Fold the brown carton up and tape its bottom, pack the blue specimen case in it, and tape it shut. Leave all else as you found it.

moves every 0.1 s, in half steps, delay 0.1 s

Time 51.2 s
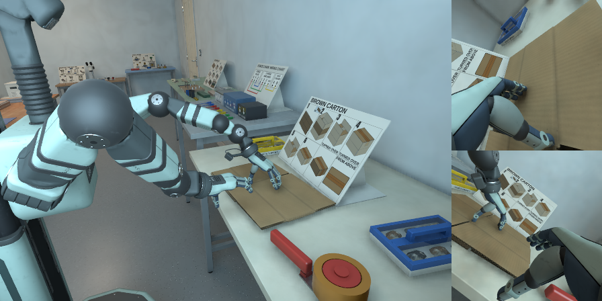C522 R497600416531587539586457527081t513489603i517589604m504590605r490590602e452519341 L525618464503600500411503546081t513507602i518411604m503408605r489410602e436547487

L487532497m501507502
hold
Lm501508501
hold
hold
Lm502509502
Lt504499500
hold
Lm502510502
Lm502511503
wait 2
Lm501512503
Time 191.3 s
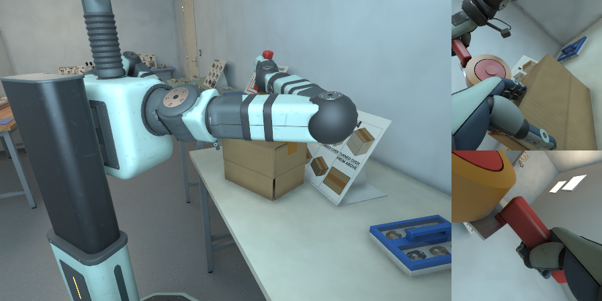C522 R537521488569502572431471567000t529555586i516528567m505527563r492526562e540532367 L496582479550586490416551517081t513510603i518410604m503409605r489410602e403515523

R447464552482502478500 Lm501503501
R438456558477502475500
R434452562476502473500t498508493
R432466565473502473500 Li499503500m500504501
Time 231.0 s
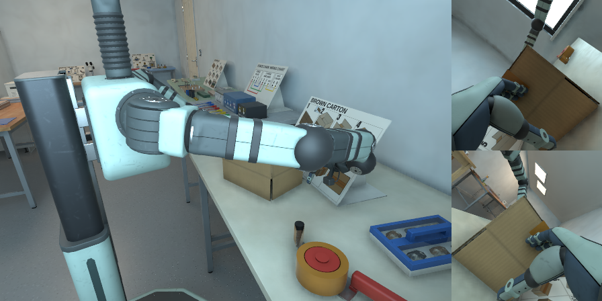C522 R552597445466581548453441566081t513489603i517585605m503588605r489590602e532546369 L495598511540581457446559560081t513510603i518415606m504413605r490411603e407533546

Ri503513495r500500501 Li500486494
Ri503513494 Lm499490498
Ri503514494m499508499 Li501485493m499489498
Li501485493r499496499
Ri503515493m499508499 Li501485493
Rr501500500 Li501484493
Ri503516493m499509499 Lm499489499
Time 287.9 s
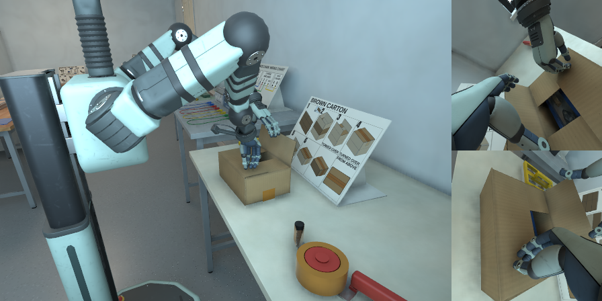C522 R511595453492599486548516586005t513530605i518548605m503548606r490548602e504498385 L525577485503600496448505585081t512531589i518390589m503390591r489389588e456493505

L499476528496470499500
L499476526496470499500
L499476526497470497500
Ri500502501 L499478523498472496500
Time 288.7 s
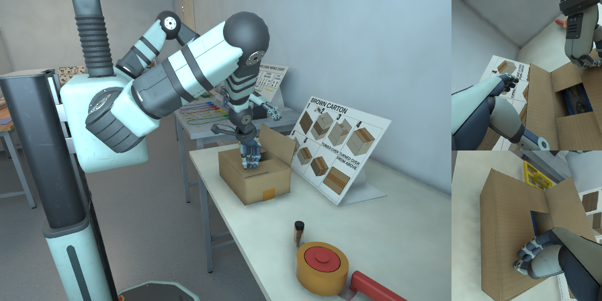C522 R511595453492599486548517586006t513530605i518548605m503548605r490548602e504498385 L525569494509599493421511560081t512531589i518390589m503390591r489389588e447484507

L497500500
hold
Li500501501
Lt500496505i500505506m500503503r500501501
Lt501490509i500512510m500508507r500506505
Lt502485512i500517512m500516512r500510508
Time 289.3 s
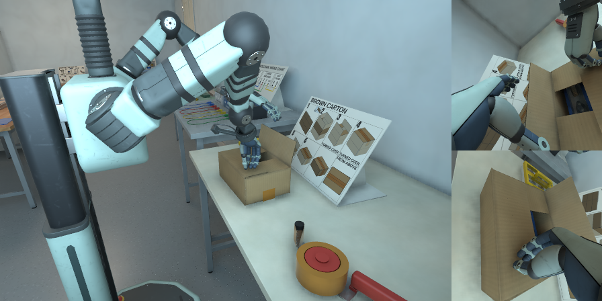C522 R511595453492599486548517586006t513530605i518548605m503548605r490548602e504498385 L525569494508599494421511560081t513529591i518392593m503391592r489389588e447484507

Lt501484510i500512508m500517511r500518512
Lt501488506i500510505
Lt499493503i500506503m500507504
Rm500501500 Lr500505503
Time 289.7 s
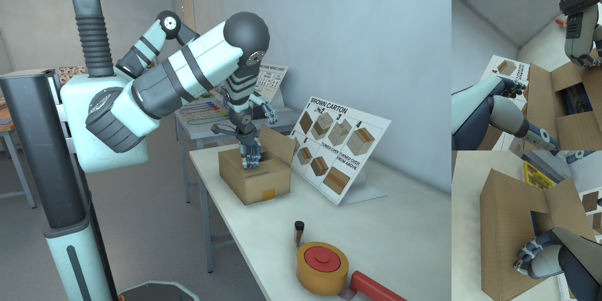C522 R511595453492599486548517586005t513530605i518548605m503548605r490548602e504498385 L525569494508599494421511560081t514512603i518408603m503408604r489406600e447484507

Ri500503501
L500500500500496500500
L503500503500488497500
Ri501503501m500499500 L505500507497478495500
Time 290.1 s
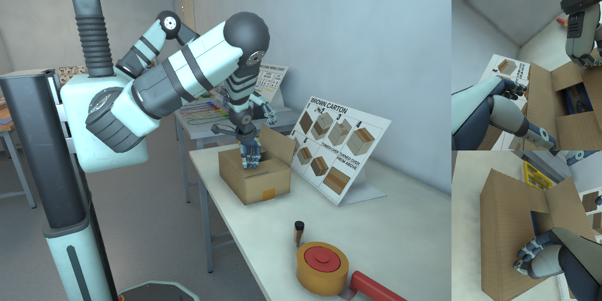C522 R511595453492599486548517586006t513530605i517548605m503549605r490548602e504498385 L526569495509599494419511558081t513510603i518411604m503410606r490410602e447484507

L506502511495470493500
L508502512497464492500
L509502511497462492500
L514514518498468493500
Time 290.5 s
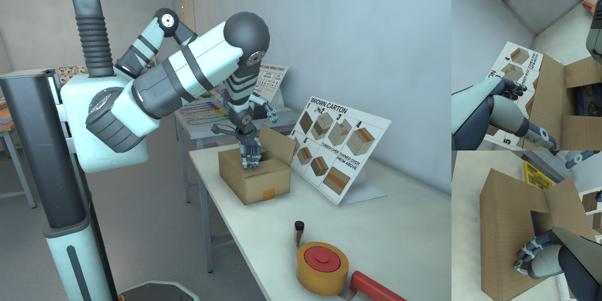C522 R511595453492599486548517586005t513530605i518548605m503548605r490548602e504498385 L528570497516599494409517537081t513510603i518411604m503410606r489410602e445482505

L525532530500480494500
Ri500503501 L520548528498488496500
L504560517
L483554501
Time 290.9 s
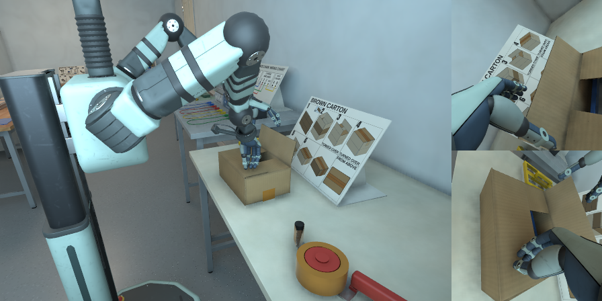C522 R511595453492599486548517586005t513530605i518548605m503548605r490548602e504498385 L532578502520598495405521524081t513510603i518411604m503410606r489410602e449486506

L468536488
L459514483
L451500480502500501500
Ri500504501 L446496479502500504500
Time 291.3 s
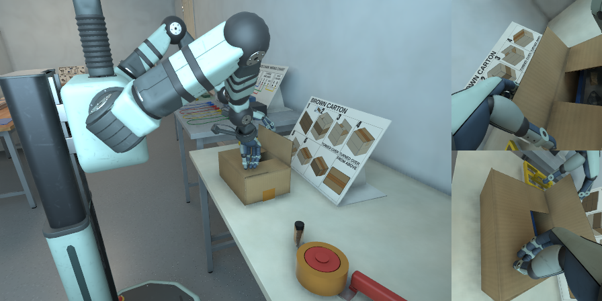C522 R511595453492599486548517586005t513530605i518548605m503548605r490548602e504498385 L526584500521598495405521524081t513510603i517409604m503410606r489410602e451488507

L446500479503502508500
L449508479504502514500i501502501
L453516480504500520500
Rm500501500 L461530481506502521500i502503501
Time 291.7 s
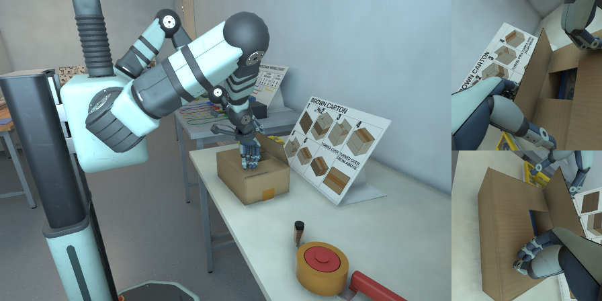C522 R510595453492599485548517586005t513530605i518547605m503548605r490548602e504498385 L515585497514599497404514524081t513510603i517409603m503410606r489410602e447483504

Ri500505502 L468544482504502520500
Ri500505502 L477550487504502517500i503508503
L485548492502502513500i502509504
Ri500506501 L491538498i502508503m501503500
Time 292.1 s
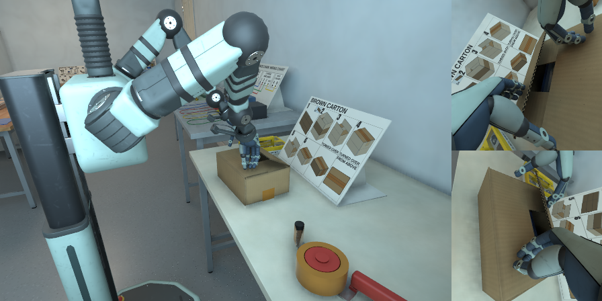C522 R510595453492599486548517586005t513530605i518547605m503548605r490548602e504498385 L509592494503600499403503524081t513510603i518408603m503408605r489410602e449483500

Li500506502
hold
Lm500504501
L498508499502500504500
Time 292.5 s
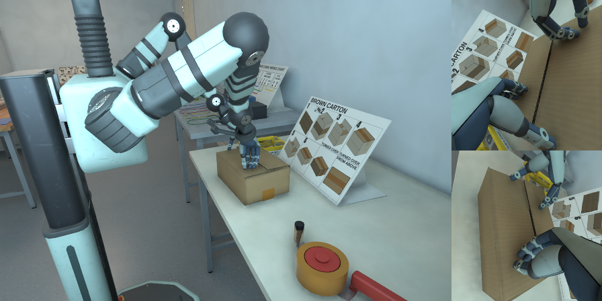C522 R510595453492599485548517586005t513530605i518548605m503548605r490548602e504498385 L509595494502600499403502525081t513510603i519413605m503408604r489410602e451486501

Li499501501m500504502
Lm500505502
Ri500506502 Li499500500
hold
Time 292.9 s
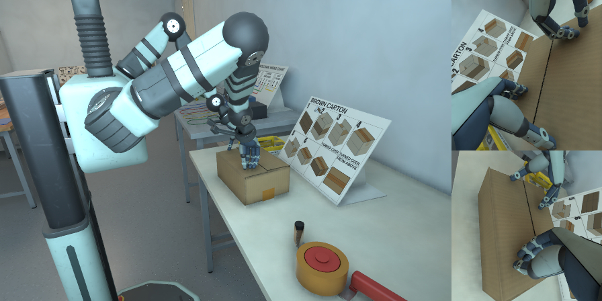C522 R510595453492599485548517586005t513530605i518548605m503548605r490548602e504498385 L509595494502600500403502525081t513511603i518414605m503409605r489410602e452486500

Li500497499
Lm501505502
Li500497499e497506521
Li500497499m501506502e488510553
Ri501507502 L497506500e485516572
Le482522575
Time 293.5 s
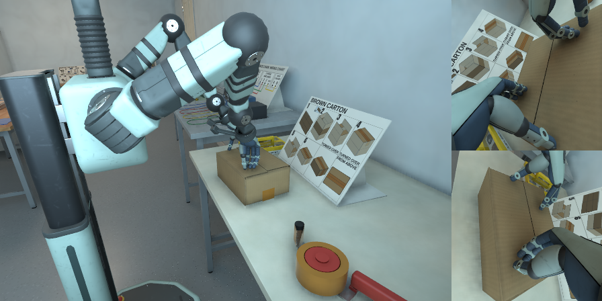C522 R510595453492599486548517586006t513530605i518548605m503548605r490548602e504498385 L509595494502600500403502524081t513510603i518411604m503409605r489410602e450486505

L498504499e483530573
L498504499502502504500m501506501e482536572
Le483542568
L497504500e484548563
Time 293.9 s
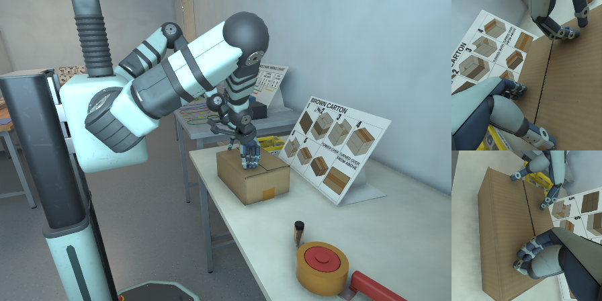C522 R510595453492599485548517586005t513530605i518547605m503548605r490548602e504498385 L509595494502600500403502524081t513510603i518411604m503410605r489410602e445492521

Ri500508502 L499504502e485552559
L499504502e488552550
Le495538530
Ri500508502
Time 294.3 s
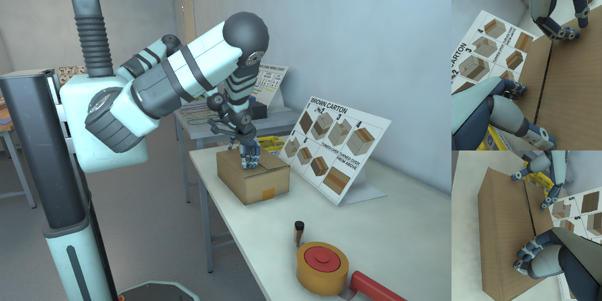C522 R510595453492599485548517586005t513530605i518547605m503548605r490548602e504498385 L509595494501600500403501524081t513510603i518411604m503411605r489410602e442501534

L497504500500500503500
hold
Ri500509502 Lm501504501
hold
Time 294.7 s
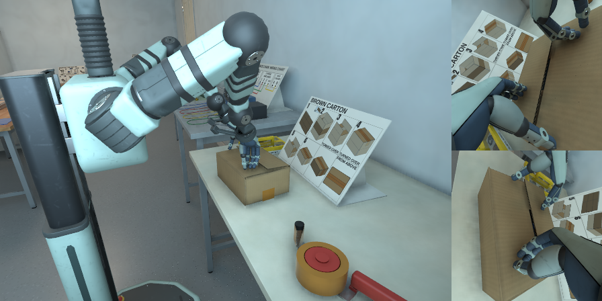C522 R510595453492599485548517586005t513530605i518548605m503548605r490548602e504498385 L509595494501600500403501524081t513510603i518411604m503411605r489410602e441503535

R498500496 L497502500
R498488493 L497488500
R496472489e492488482 L497472500
R495452485e486478474 L497452500
R495438482i500503501e478468467 L497436500
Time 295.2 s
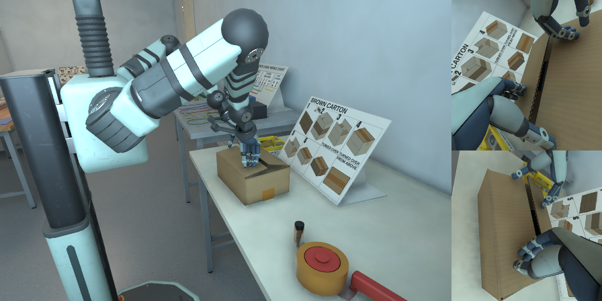C522 R510592452491599485548517586008t513530605i518552606m503548605r490548602e503497383 L509592494501600500403501524081t513510603i518410604m504411606r489410602e440501535

R496432480i500500501e474466466 L497428497m500499500
R501432477t500498500i500497499m500502500r500503500e473472461 L496428499m499497499
R515434474501498498500t500494500i500499498m500506500r500506500e476482452 L493426505501502498500m499496499
R533438465504496498500t500491500i500503498m500509500r500508500 L488424514500504497500
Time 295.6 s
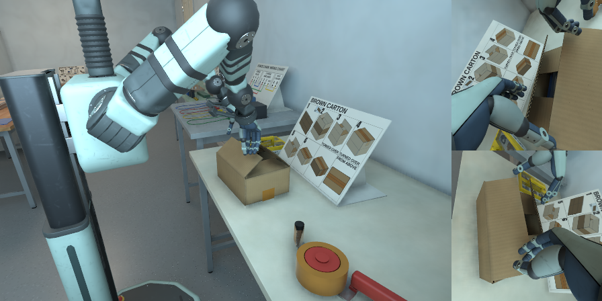C522 R510578448492599485548517586009t513530605i518555608m503549605r490549602e498490375 L508578494500600500403500524081t513510603i518410604m504413606r489410602e434493534

R550440459507496498500t500489500i500508499m500511500r500511500 L479420521500506497500
R559444454508496497500t500488500i500511500m500511500r500512500 L473416524498508496500
R561444452508494494500t500488500i500511500m500511500r500512500 L469416526498508496500
R562442454507494495500t500490500i500509500m500509500r500509500 L468416530498508496500
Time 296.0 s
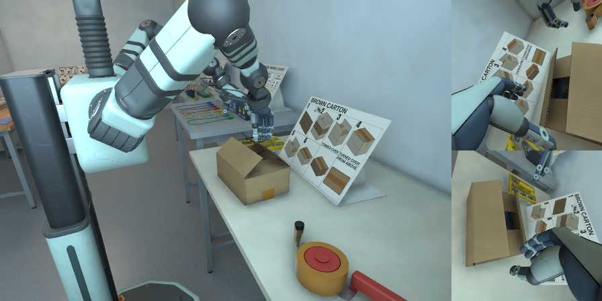C522 R521565440494599490546512588029t513519605i518560606m503560605r490561602e493489361 L505560498503600499404503529081t513510603i518410604m503410605r489410602e421487536

R562442454508494497500 L468416530498510496500
R564444452508494497500m500503500 L469414532500510497500
R562444451507494495500r500501500 L469416529500508497500
R559446454507494495500 L469414529498508496500e458500505
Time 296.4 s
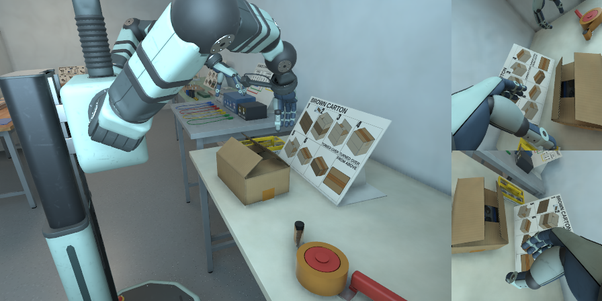C522 R535553429497600495542505591047t513509605i518569606m503569605r490569602e489491352 L498542504506600498407506535081t513510603i518410604m503410605r489410602e407485538

R545456465507496495500 L469414529498508496500e470512513
R531470477505498497500 L468414530498508496500e484516515
R515484489 L468414530498508496500e492514512
L472420529500508497500e499506504
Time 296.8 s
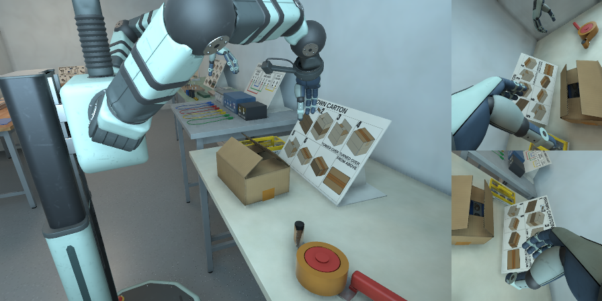C522 R546544421500600500539500592048t513509605i518569606m503569605r490570602e488491350 L492523510509600496409510541081t513510603i518410604m503410605r489410602e399487540

L476436521500506497500e501496496
L482456514500504497500e500494494
L490478505e503496497
hold
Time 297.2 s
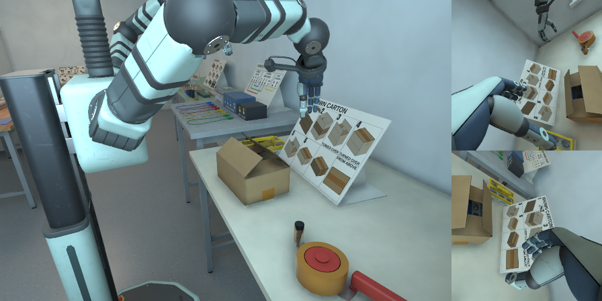C522 R546544421500600500539500592048t513509605i518569606m503569605r490570602e488491350 L487509515511599494411513545081t513510603i518410604m503410605r489410602e398488541

hold
hold
hold
hold
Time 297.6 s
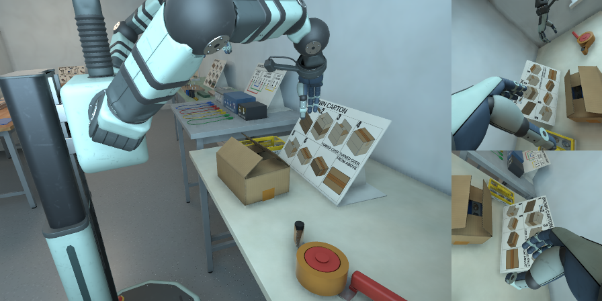C522 R546544421500600500539500592048t513509605i518569606m503569605r490570602e488491350 L487509516511599494411512545081t513510603i518410604m503410605r489410602e398487541

R496500499
hold
R497498497
hold
L497498500
hold
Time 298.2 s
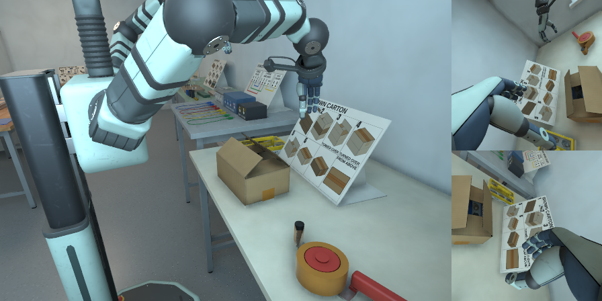C522 R546544421500600500539500592048t513509605i518569606m503569605r490570602e488491349 L487508515511599494411512545081t513510603i518410604m503410605r489410602e398487541

B498494500
B495481500
B491467500
B488457500
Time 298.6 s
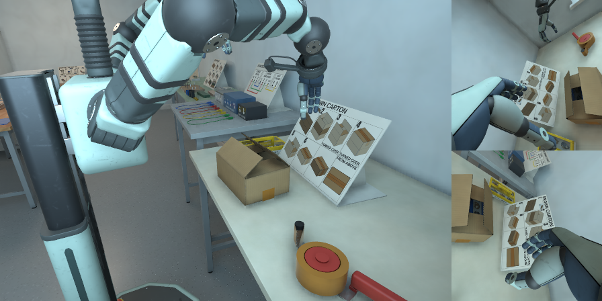C522 R546543418500600499539500592048t513509605i518569606m503570605r490570602e488491346 L487509513511599493411513545081t513510603i518410604m503410605r489410602e398487537

B487454500
B488459500
B492472500
B496488500
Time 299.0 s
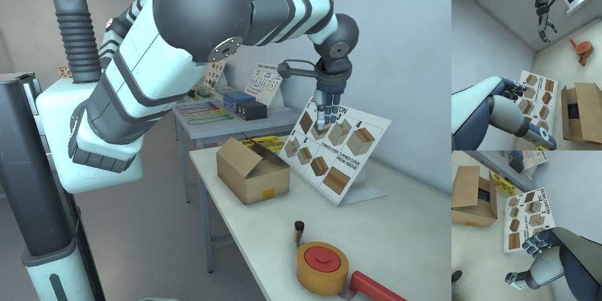C522 R549544394500600501539499592048t513509605i518569606m503570605r490570602e490491327 L490508489511599495412512545081t513510603i518410604m503410605r489410602e401487518

hold
R495498514
hold
hold
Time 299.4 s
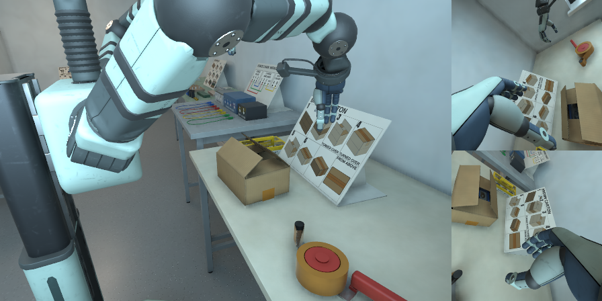C522 R549544397500600500539500592048t513509605i518569606m503570605r490570602e491491324 L490509492511599494411513545081t513510603i518410604m503410605r489410602e401488515

hold
hold
hold
hold
